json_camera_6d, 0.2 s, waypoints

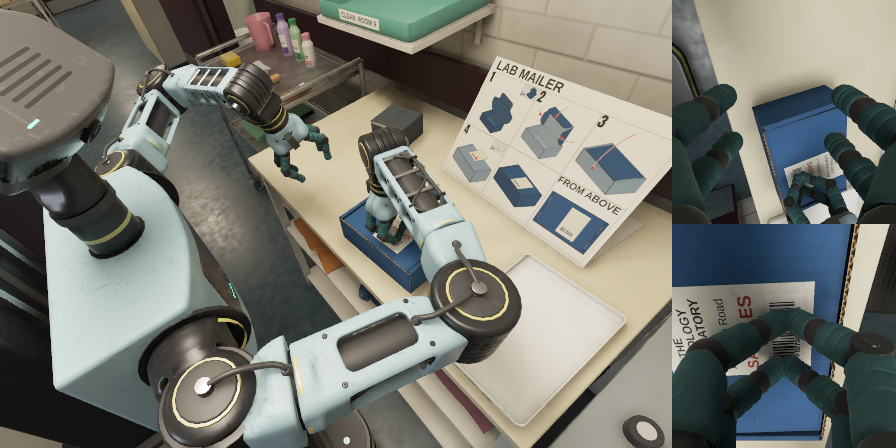R 117 19 750, 18 66 73, -78 55 -31, 0, tips 18 -3 130, 19 7 131, -19 5 130, -19 -5 130. L -58 -140 788, 43 43 79, 77 -64 -7, 59, tips 19 38 131, 19 -38 131, -19 -38 131, -19 38 131. Base. Camera 673, -17 -66 -73
{"right": {"position": [0.117, 0.019, 0.750], "rotation": [0.606, 0.516, -0.605, -0.776, 0.552, -0.306], "gripper": 0.000, "thumb": [0.018, -0.003, 0.130], "index": [0.019, 0.007, 0.131], "middle": [-0.019, 0.005, 0.130], "ring": [-0.019, -0.005, 0.130]}, "left": {"position": [-0.058, -0.140, 0.788], "rotation": [-0.480, -0.635, 0.605, 0.765, -0.640, -0.065], "gripper": 0.059, "thumb": [0.019, 0.038, 0.131], "index": [0.019, -0.038, 0.131], "middle": [-0.019, -0.038, 0.131], "ring": [-0.019, 0.038, 0.131]}, "base": [0.000, 0.000, 0.000]}

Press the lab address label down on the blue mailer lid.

{"right": {"position": [0.118, 0.026, 0.757], "rotation": [0.607, 0.516, -0.604, -0.776, 0.549, -0.310], "gripper": 0.000, "thumb": [0.018, -0.001, 0.128], "index": [0.019, 0.001, 0.127], "middle": [-0.019, 0.001, 0.128], "ring": [-0.019, -0.001, 0.127]}, "left": {"position": [-0.058, -0.140, 0.788], "rotation": [-0.480, -0.635, 0.606, 0.765, -0.640, -0.065], "gripper": 0.060, "thumb": [0.019, 0.038, 0.131], "index": [0.019, -0.038, 0.131], "middle": [-0.019, -0.038, 0.131], "ring": [-0.019, 0.037, 0.131]}, "base": [0.000, 0.000, 0.000]}
